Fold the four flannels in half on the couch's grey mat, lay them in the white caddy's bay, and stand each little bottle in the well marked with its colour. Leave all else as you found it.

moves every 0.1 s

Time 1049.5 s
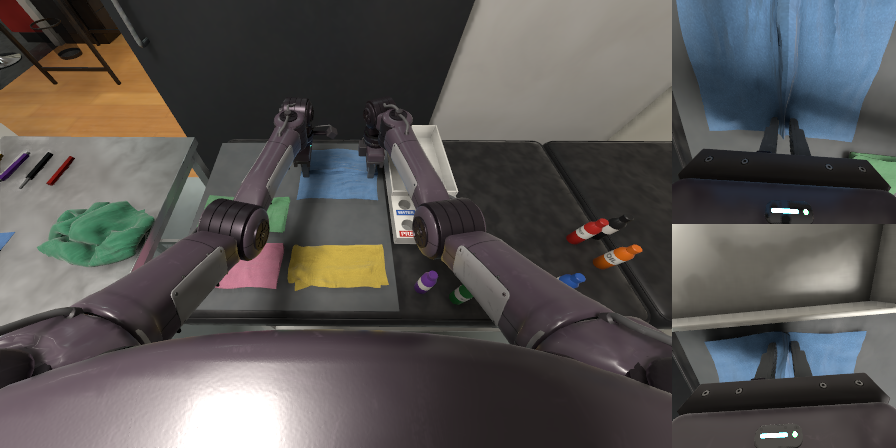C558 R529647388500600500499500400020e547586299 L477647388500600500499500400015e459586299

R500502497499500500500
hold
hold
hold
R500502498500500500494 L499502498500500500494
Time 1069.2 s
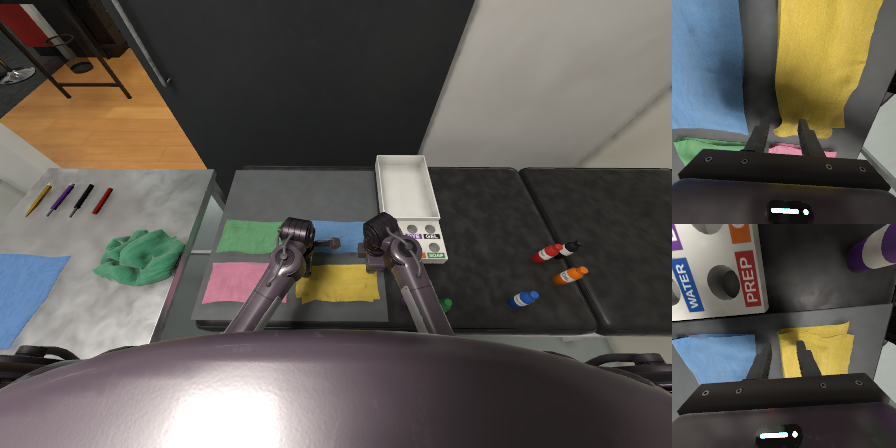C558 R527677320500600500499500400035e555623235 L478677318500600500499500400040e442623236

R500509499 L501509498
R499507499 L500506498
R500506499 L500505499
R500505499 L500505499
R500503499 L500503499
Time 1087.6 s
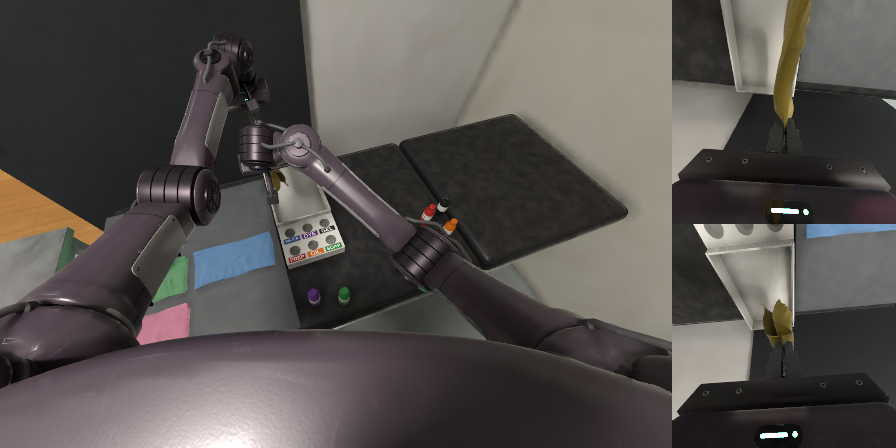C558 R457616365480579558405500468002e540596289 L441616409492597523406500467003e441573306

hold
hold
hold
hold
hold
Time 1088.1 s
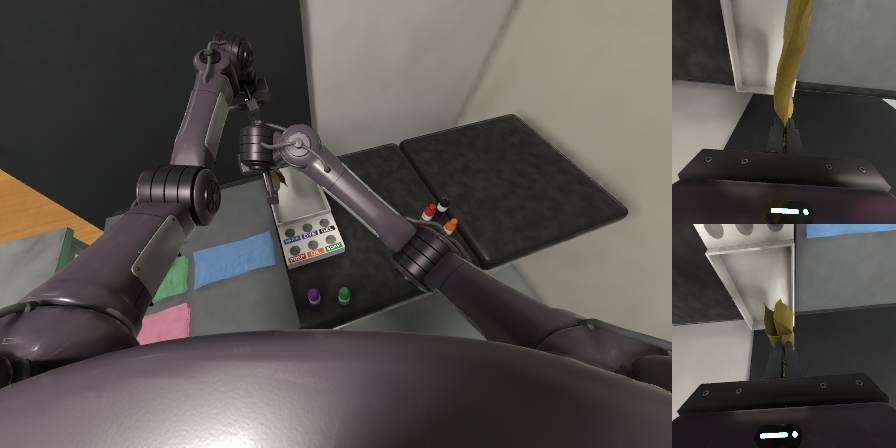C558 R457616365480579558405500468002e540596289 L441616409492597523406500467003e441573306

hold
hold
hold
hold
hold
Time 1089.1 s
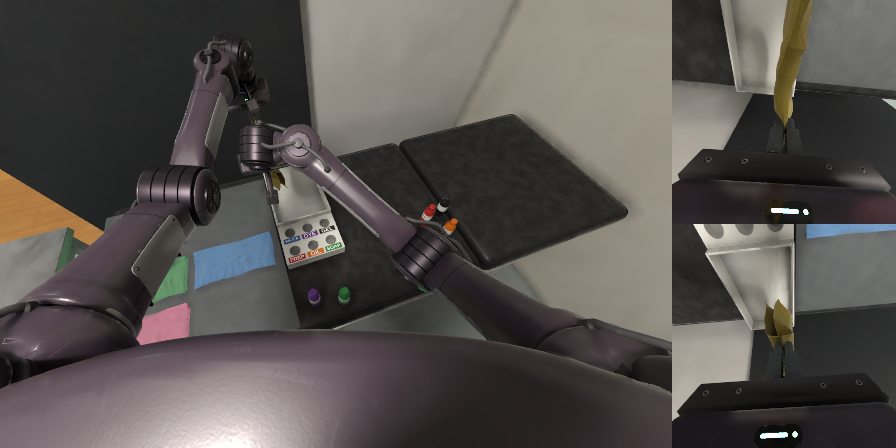C558 R457616365480579558405500468002e540596289 L441616409492597523406500467003e441573306

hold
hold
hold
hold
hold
L501499498
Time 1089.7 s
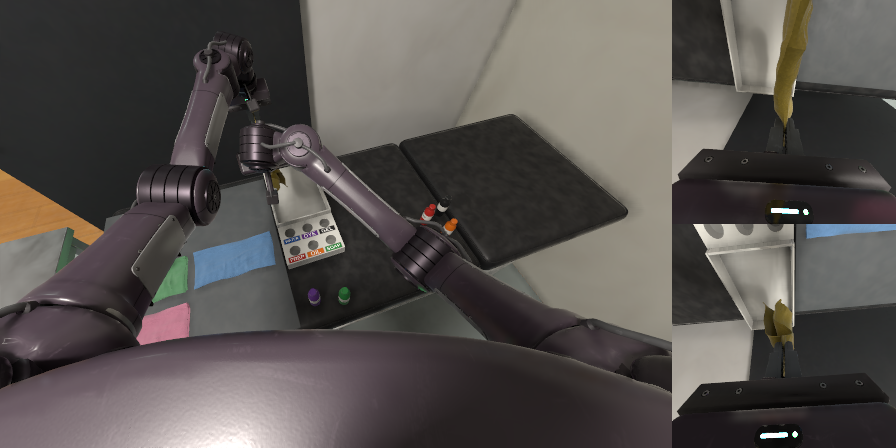C558 R457616365480579558405500468002e540596289 L441616409492597523406500467003e441573306

R502499500 L502499499
R502499501 L502498499
R503499502 L503499500
R503499501 L503499501501500501500
R503499501 L503498500
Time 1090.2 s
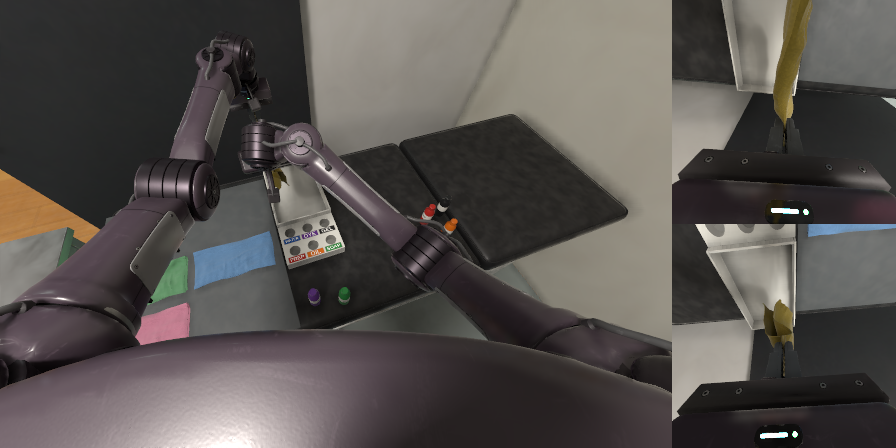C558 R457616366480579558405500468002e540595290 L442616410492597523406500467003e442571307

R502498501 L502499500501500500500
R502498501 L502499500
R502499501 L502499499
hold
L502498498
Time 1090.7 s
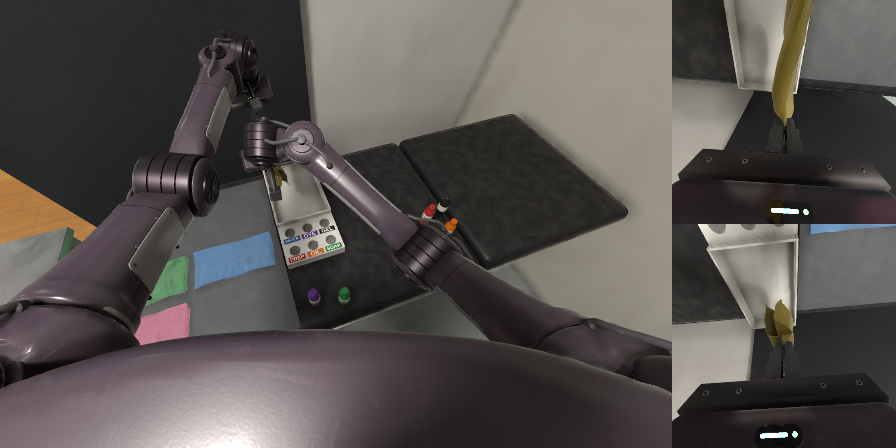C558 R458616367480579558405500468002e540595290 L442616412492597524406500467003e442569308

R501499499
hold
hold
hold
hold
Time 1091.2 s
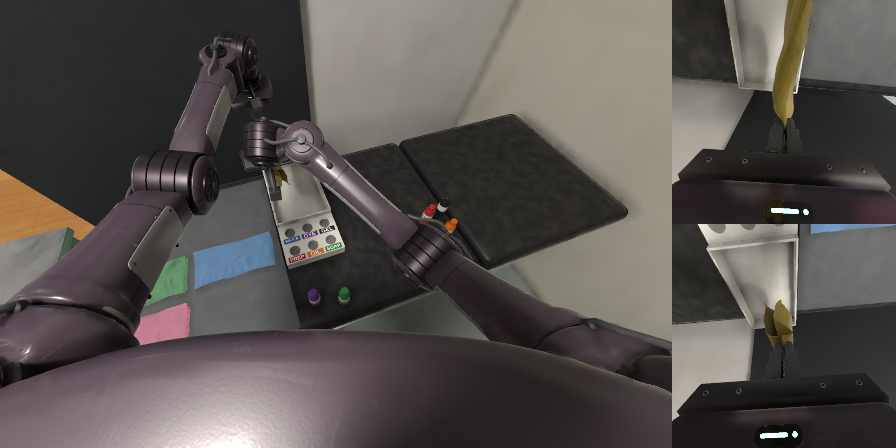C558 R458616367480579558405500468002e540595290 L442616412492597524406500467003e442568308

L501499496
R502499499 L501499495
hold
hold
hold
hold
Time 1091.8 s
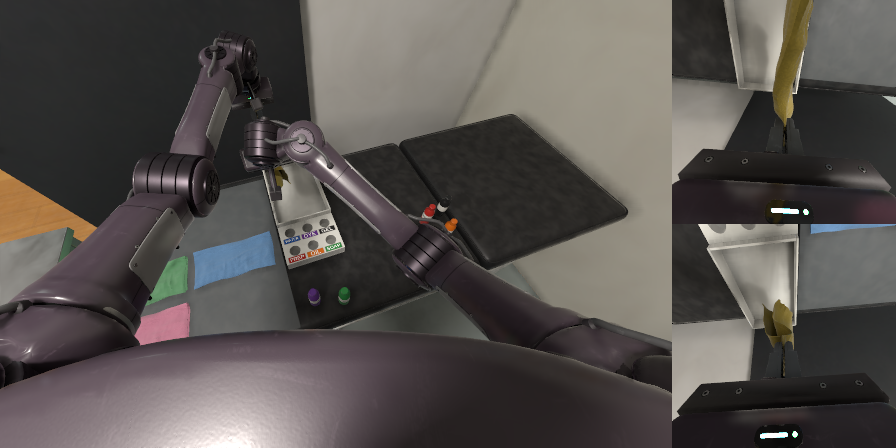C558 R458616367480579558405500468002e540595290 L442616412492597524406500467003e442569308

R501502498e501502501 L501502497e501498502
R501509498e501508501 L501508497e501504502
R502516499e501515502 L501516497e501511502
R502521500e501519502 L501521497e500515502
R501525500e502521501 L501525497e500517501
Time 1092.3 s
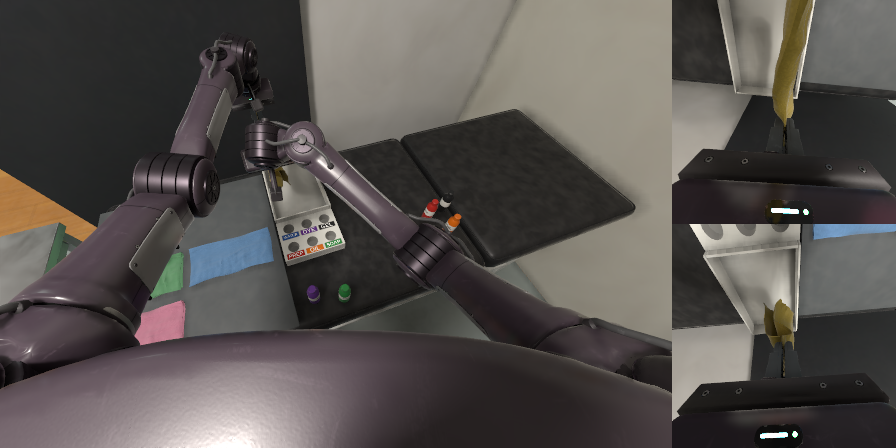C558 R458617367480579558405500468002e541594290 L442617412492597524406500467003e442568308

R501523499e501520501 L501522497e501516501
R501520498e501519501 L501520497e501515501
R501518498e500518501 L501518497e501514502
R501518499e500518501 L501517496e500514502
R501518499e500518501 L501517497e500514502
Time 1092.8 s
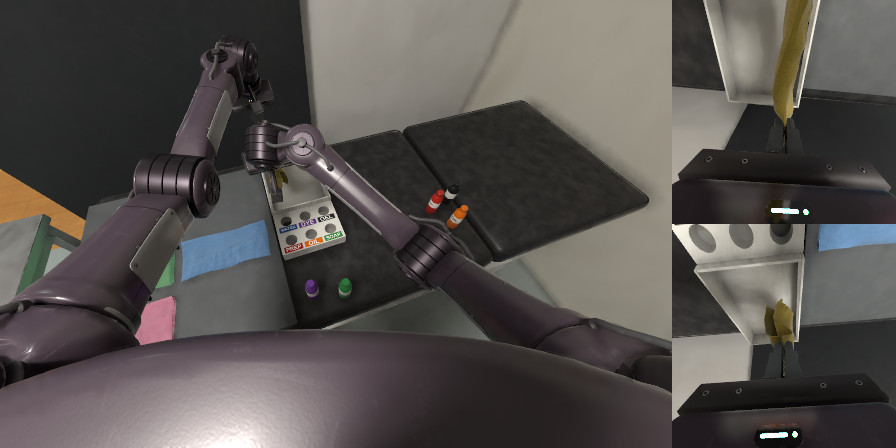C558 R458618367480579558405500468002e541594290 L442617412492597524406500467003e442568308

R501519499e500519501 L501518497e501515502
R501519499e500519501 L502519497e501515502
R501516499e499518501 L501516497e500514502
R501510499e498515501 L501510497e500512502
hold
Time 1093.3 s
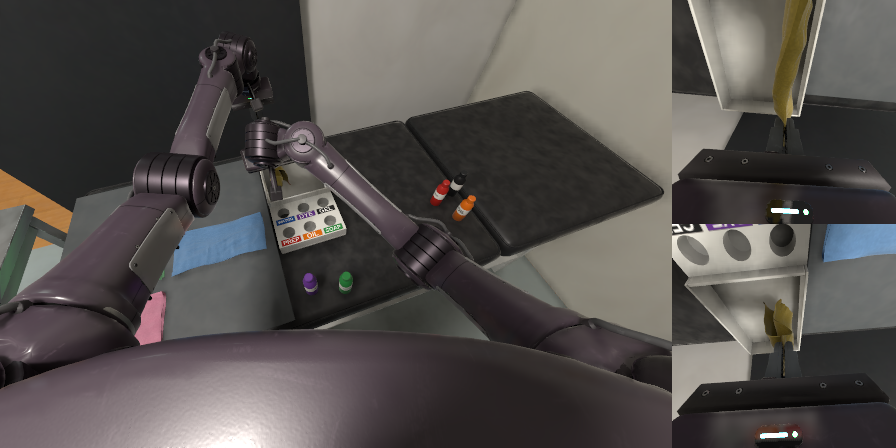C558 R458616367480579558405500468002e540594290 L442616412492597524406500467003e442568308

hold
hold
R501500498
hold
hold
hold
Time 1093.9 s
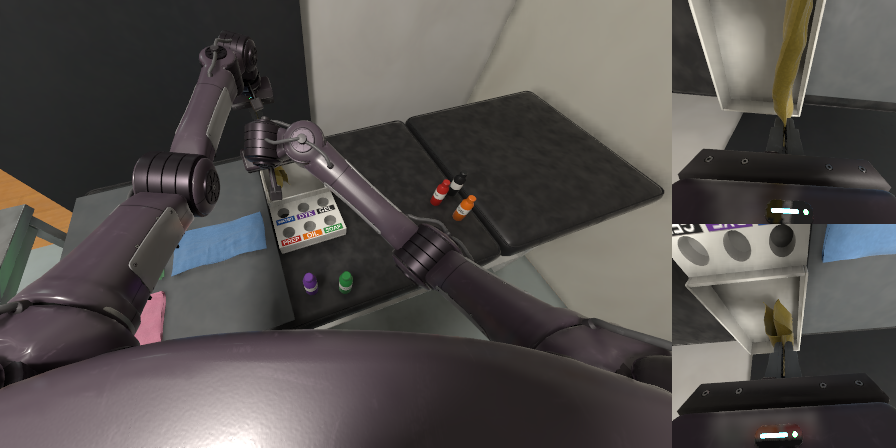C558 R458616367480579558405500468002e540595290 L442616412492597524406500467003e442569308

hold
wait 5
Re502493507
Re503488511
Re503486512
R501501499e502487510 L500500497
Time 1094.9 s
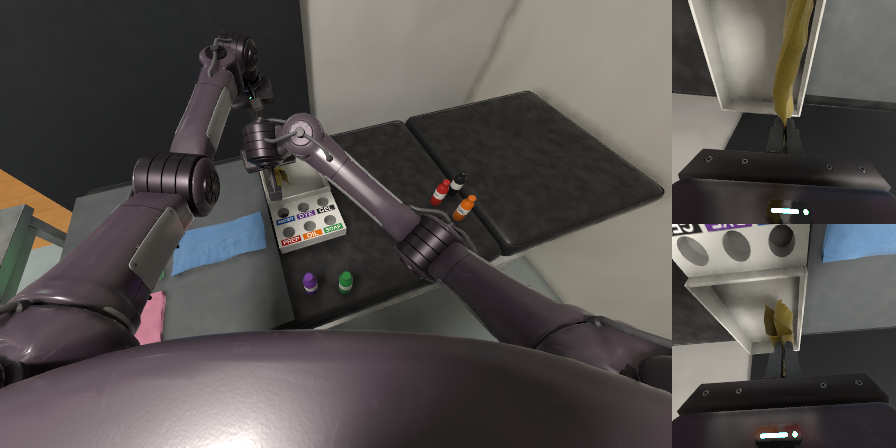C558 R458616367480579558405500468002e541591293 L442616412492597524406500467003e442569308

R501503497498499499500e498491506 L500502496501500501500
R501507496496499499500e494495502 L500507496502500501500
R500511495493500498500 L501511496503500501500
R502513496492500498500 L502513497503501501500
R505514497493500498500 L504514499503501501500
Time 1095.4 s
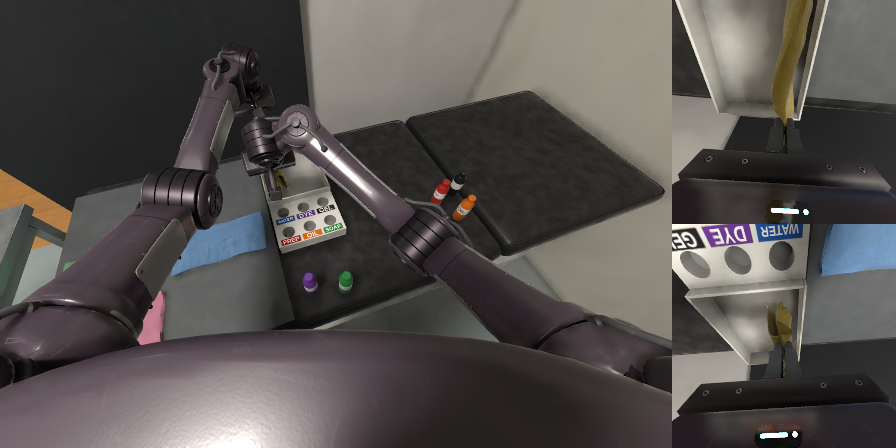C558 R458621366482585550406500467002e538589294 L442621411490596528405500468003e442575306

R507514499493500498500 L507513500503500501500
R509513501493500498500 L510512500504500501500
R510512502494500498500 L510512500504500501500
R510511502495500499500 L510512501504500500500
R511511502495500499500 L511511502504500499500
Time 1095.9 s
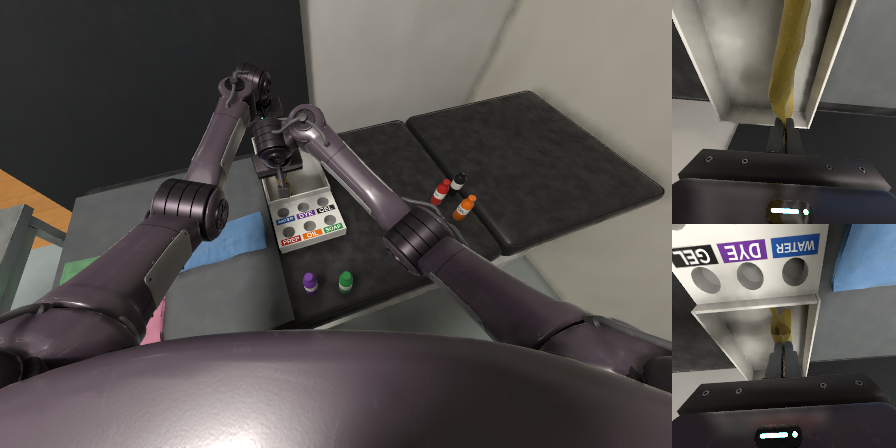C558 R462628367485590540406499467002e535588294 L446628413489594533405501468003e443580303

R512511503494500500500 L511511501504500499500
R512510503494500500500 L511510501504500499500
R513510502495500500500 L512511502504500498500
R512511502495500500500 L512510502504500498500
R512512502495500500500 L512510501504500499500
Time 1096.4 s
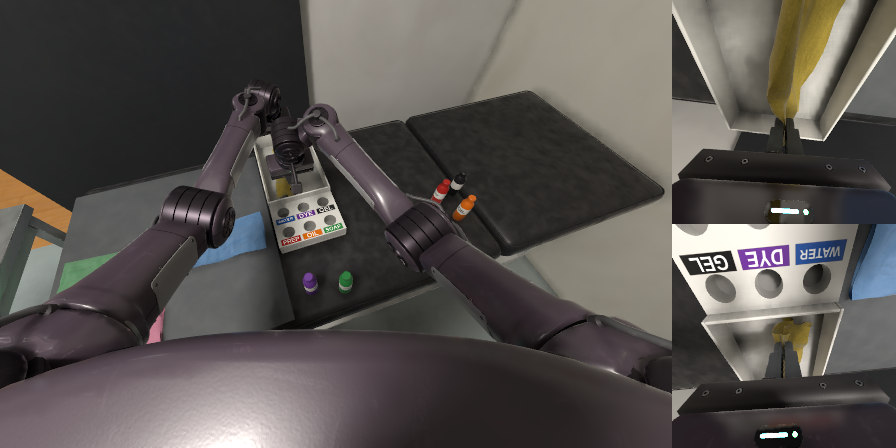C558 R468635369485594530406496466002e536586295 L452635415492591540406506468003e445583302

R512510502495500500500 L512510502504499499500
R513510503495500500500 L511510502504499499500
R512510503496500500500 L512509501504500499500
R512510502497500500500 L512510501504500500500
R513509502497500501500 L512509502504500500500
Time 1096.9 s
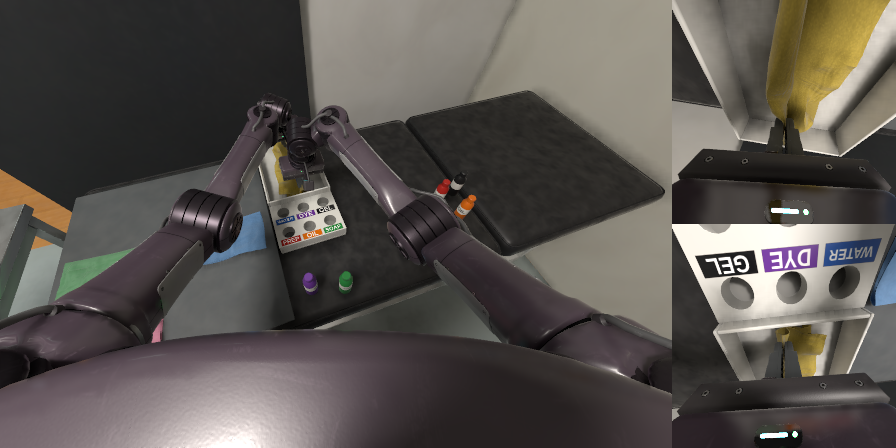C558 R475642371486597521406493467002e537584297 L459642417493588547406510467003e448584301

R513509502496500501500 L512508502504500499500
R512509502496500501500 L512509501504500499500
R512509502497500500500 L511509501504499500500
R511508502498500500500 L510507500503499500500
R508505501498500501500 L508504499502500500500
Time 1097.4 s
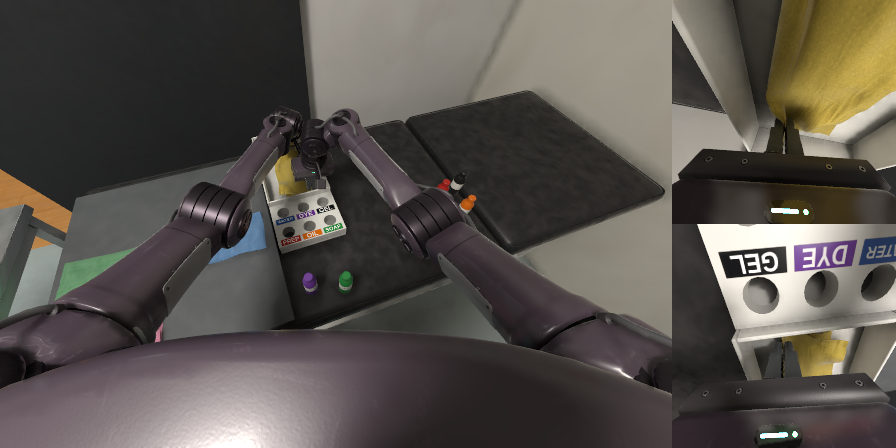C558 R481647374485598515406490467002e538581298 L465647420493585553406513467003e453581303

R505503500 L504502498
L501499497501500500500
R502499498
hold
L500497495
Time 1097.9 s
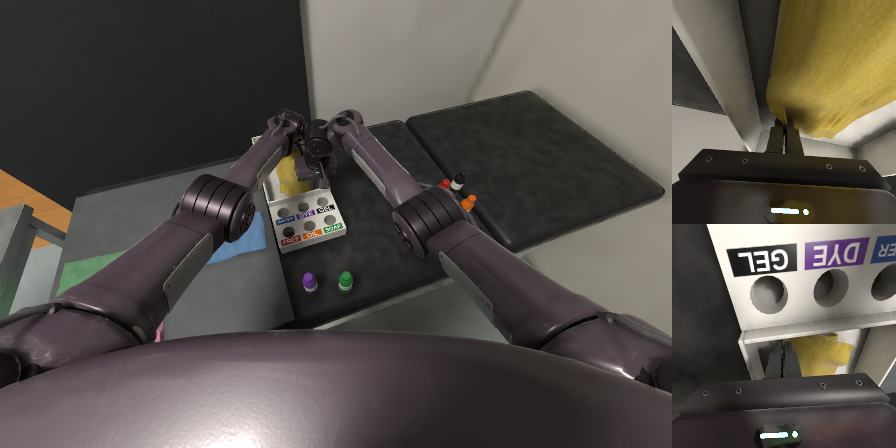C558 R482648374484598513406489467002e538581299 L466649420493584554406513468003e454578304

hold
hold
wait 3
L499497496
hold
hold
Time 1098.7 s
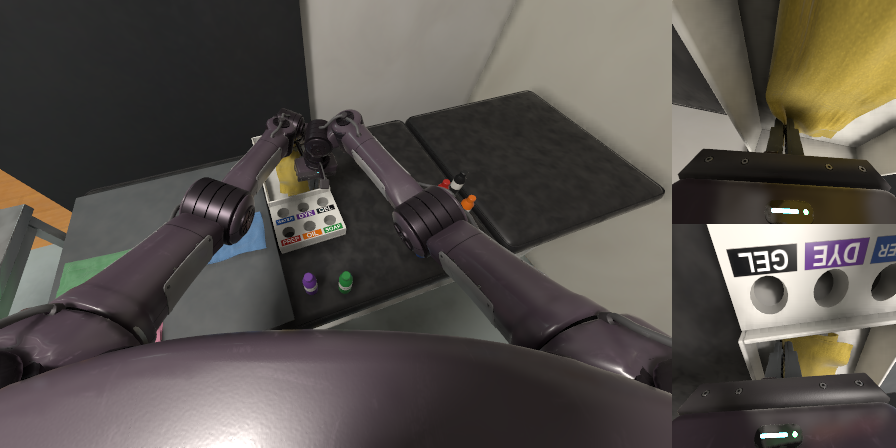C558 R482648374484598513406489467002e538581299 L466648420493584554406513468003e454580303

hold
R501499498500500500510 L500498496500500500496
R501499498500500500504
R501498498500500500507 L501497496500500500506
hold
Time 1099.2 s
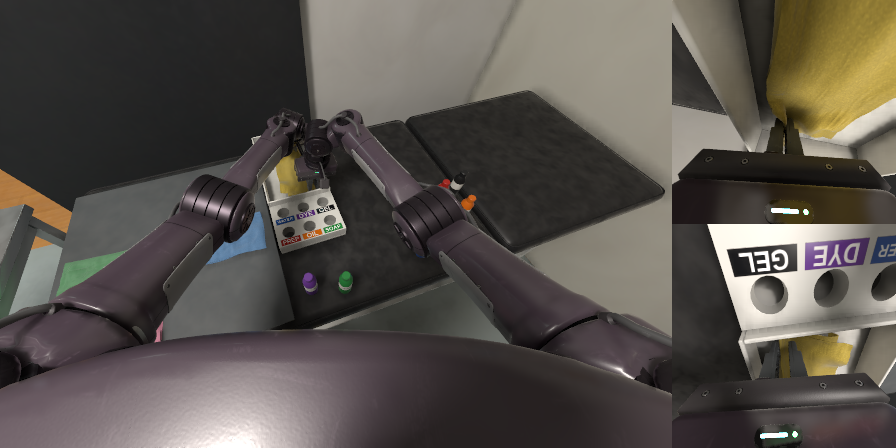C558 R482648374484598513406489467012e538581299 L466648420493584554406513467003e454578303

hold
hold
hold
hold
R501498498500500500505 L500497496500500500506
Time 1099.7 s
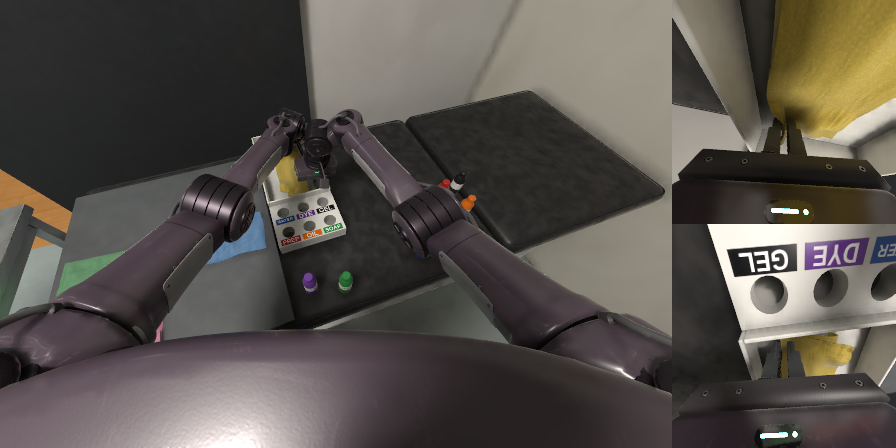C558 R482648374484598513406489467014e538581299 L466648420493584554406513467014e454578304

hold
R501498498500500500505 L500496495500500500505
R502498498 L500496495
R502497498
R503496499501500500500 L502495496
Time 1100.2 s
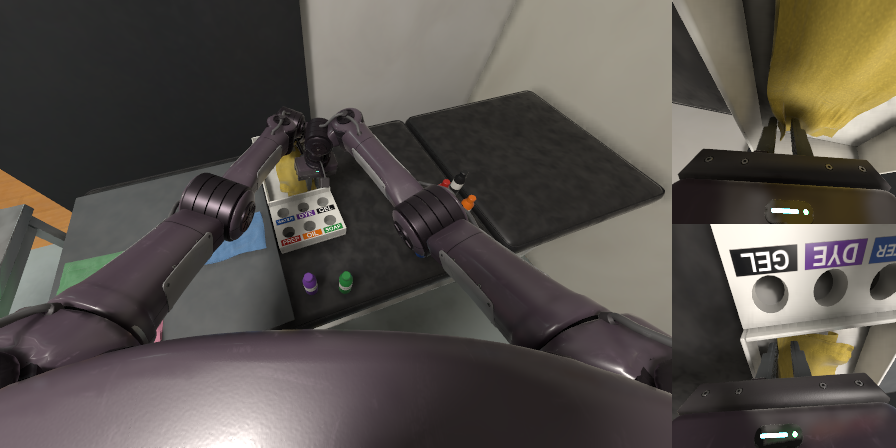C558 R483648374484598513406489467019e538580299 L467648420493584554406513467019e454578304

R504495499502500499503 L503494496499500500503
R504494499502500499500 L503492496
R503491499503500499500 L503489496498501500500e504486503
R502488499504500499500 L501488494497501500500e503487504
R502488499504501499500 L501484495498500500500e501492502
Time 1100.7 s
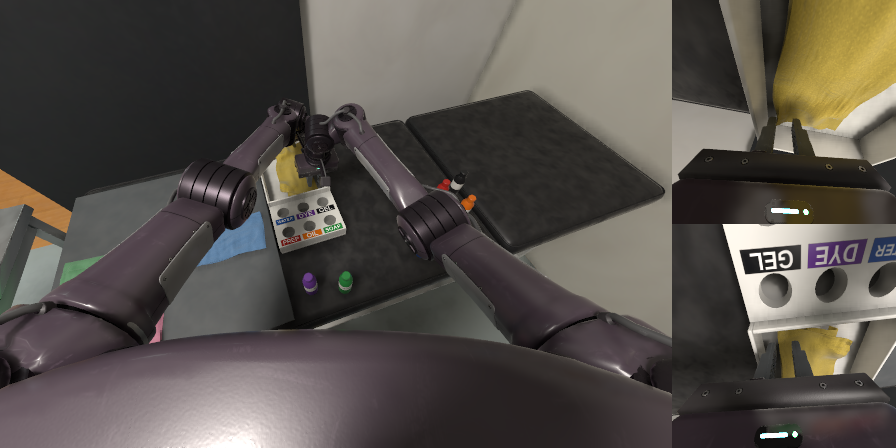C558 R484643375486597519406493467022e540583298 L468643421494586551406512468022e456572306

R502490498503501499500 L499489494498500500500e500496501
R501494497 L499493495e500496501
R500496498501500500500 Le500496500
L500497495
hold
hold
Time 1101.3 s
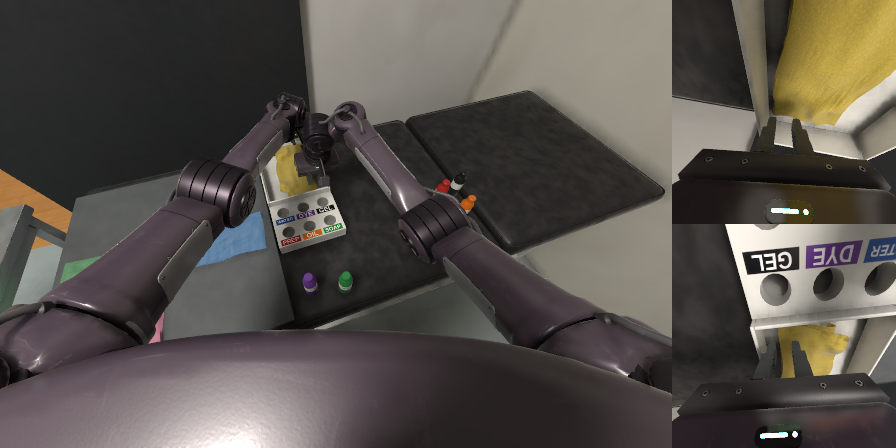C558 R484641375487597522406495467022e541584298 L468641421494587549406512468022e456571306

R501498499 L500496495e500497500
R501493499e500488503 L500491495e500492500
R500485498e500481503 L499484495e500485500
R500478498e499477502 L499478494e499485499
R501474498e498476502 L499473494e497488497
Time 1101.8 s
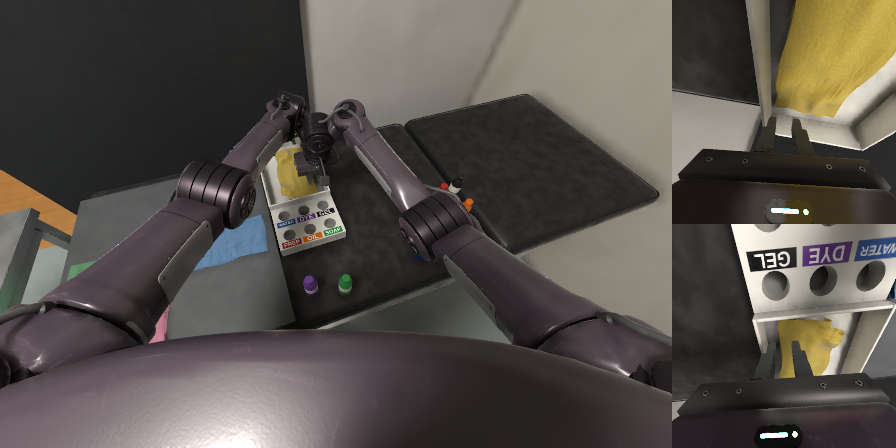C558 R484641375487597522406495467022e541584298 L468640421494587549406512468022e456573305

R501475498e498476502 L499474494e498486498
R500479498e499477501 L499477495e500478501
R501479498e499477501 L500478495e501474502
R501478498e499476501 L500477496e501473502
R501478498e499476502 L500478496e501474502
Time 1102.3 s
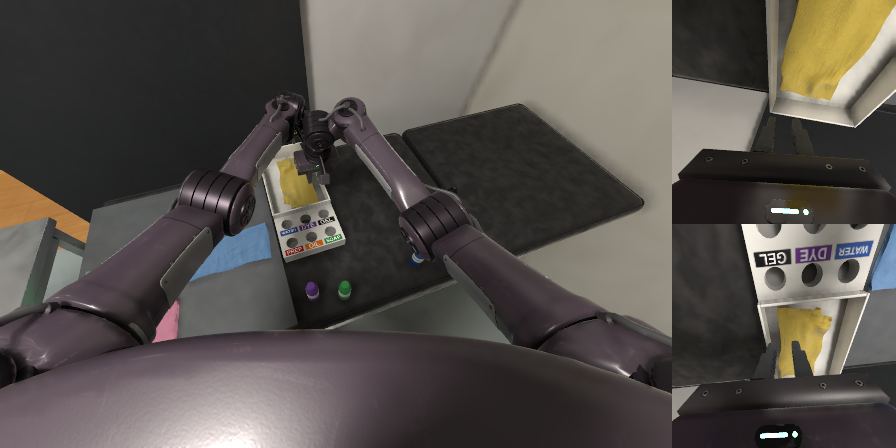C558 R484640375487597521406495467022e541583298 L468639420494587549406512468022e455575305

R501481498e499478501 L499479495e502475502
R501480498e499477501 L499478495e502475502
R500480498e499477501 L500479495e502472502
R501485498e500479501 L500484495e504463505
R501493498 L500492495e504473505
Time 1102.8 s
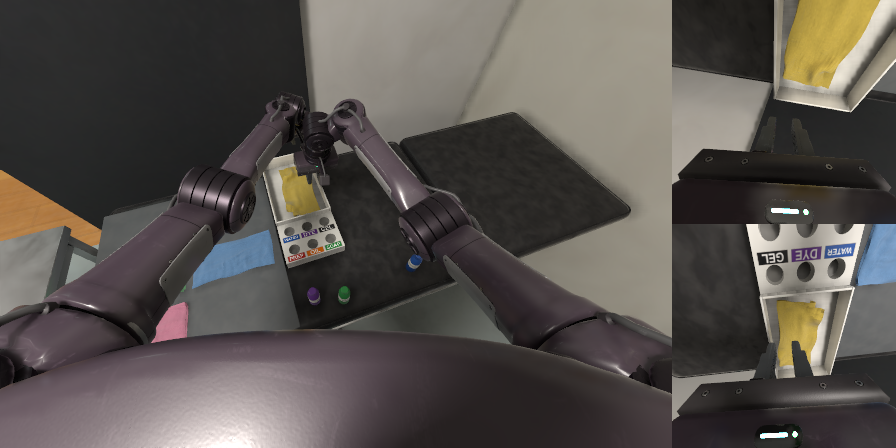C558 R484641374487597521406495467022e541584298 L468641421494587549406512468022e456573305

Le502491502
hold
hold
hold
R503498497501499500500 L499497492
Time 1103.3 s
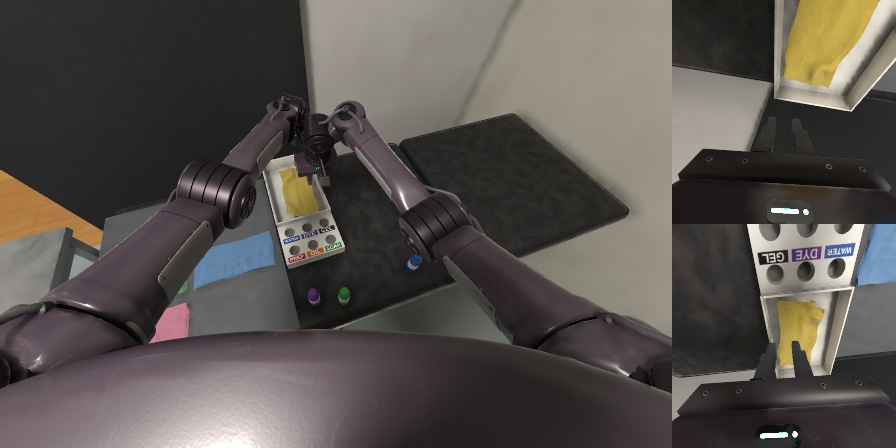C558 R484642375487597521406495467022e541584298 L468641421494587549406512468022e456572306

R506499497501497499500 L497498489499500501497
R510501496502495499500 L493501484498500501500
R514501496504494498503 L491501481498500502500
R519502495505491497500 L489504477497500503500
R523501495506489497504 L487503475496500503500
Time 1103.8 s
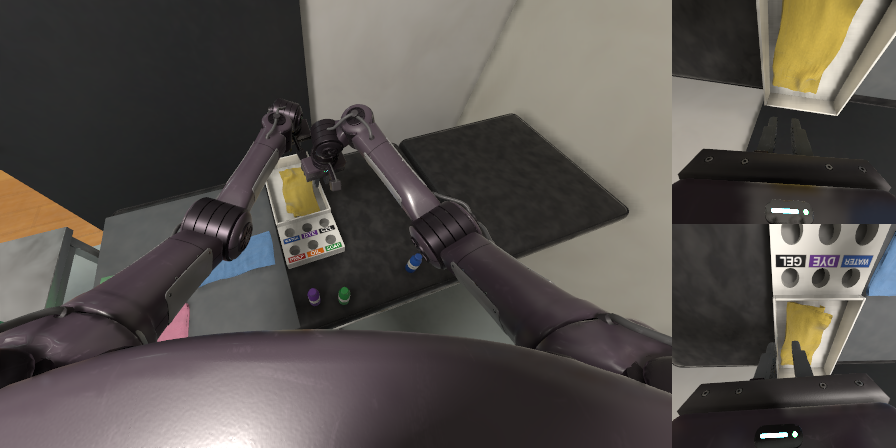C558 R490642373488596526410500457022e548589296 L464643413491588546406508467019e451589298

R525502494506488496500 L486505472496500502494
R525502494506487496505 L486506472496499502491
R524503494505487496500 L488508473495499502500
R522504493503487496500 L492509475495499501500
R521505492501486495500 L495511477496497500500
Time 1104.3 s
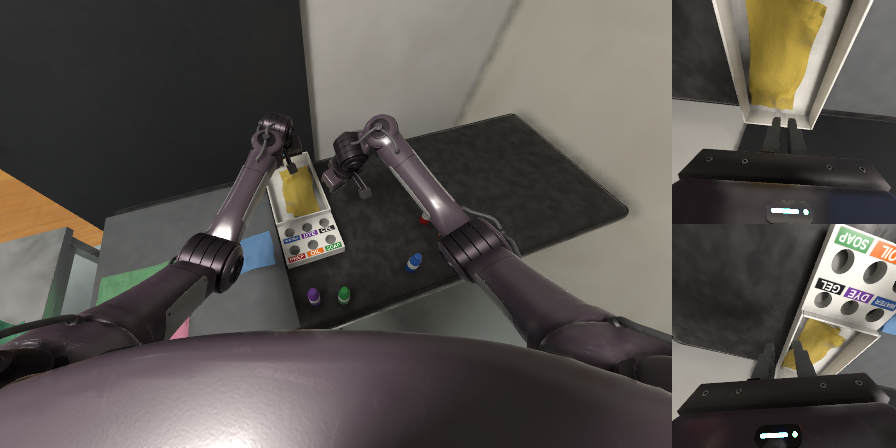C558 R503644371488594532424512436027e562595293 L457647399488592538406502466010e445601289

R520505492500486495503 L498511478496497499500
R520505493499486495500 L500512479496497498500
R519505492498486495500 L501512480496496497497
R518505492497486494500 L502513481496496497500
R519505492497486494503 L502513481497496498490
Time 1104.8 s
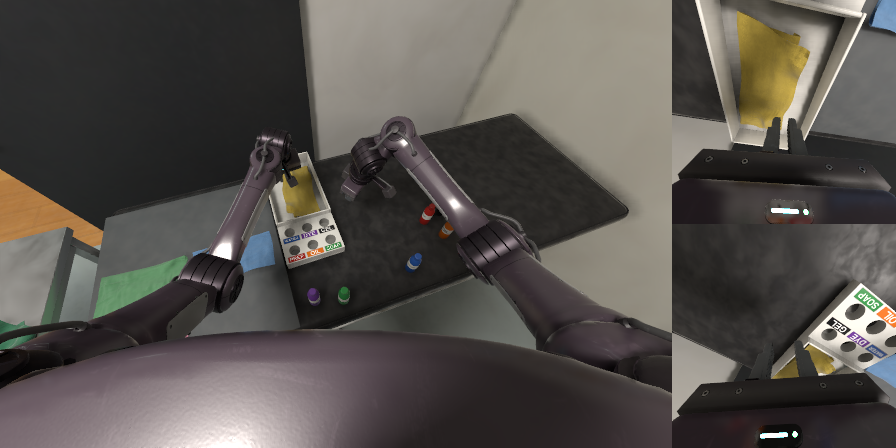C558 R514648367489596527446517418030e569594292 L457654388489595530409503459010e444607282

R518505492497486495500 L502513481497496498500
R517505492497486495500 L502513482497496497500
R515506493497486495500e507488507 L502514483497497498500
R514506495496486495500e508481512 L502515484497497499500
R512506497494487495500e503477515 L501516488498498499500
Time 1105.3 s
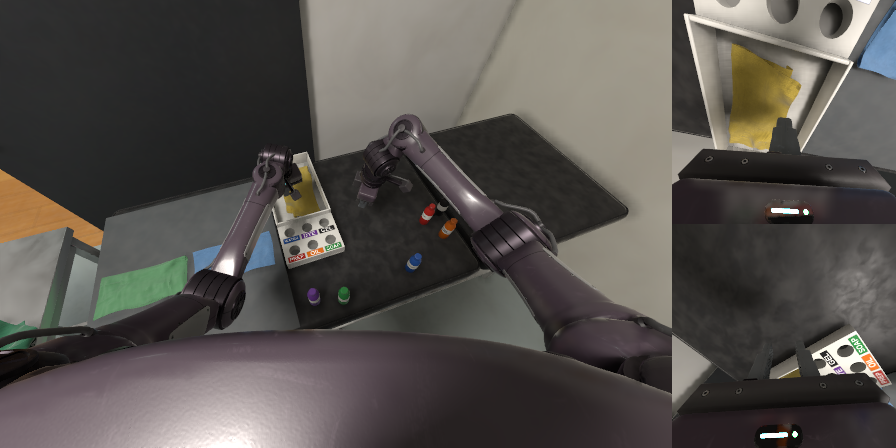C558 R523652364493598518472515405033e575589294 L458663379491597524412504453000e445611276

R510506497493488495500e497476516 L501518490499499499500
R507506498493489496500e491477515 L501517492
R505505498493489496500e486479514 L502517493
R504504499494491497500e484482512 L502515495
R504503499495493498500e485487509 L501513495
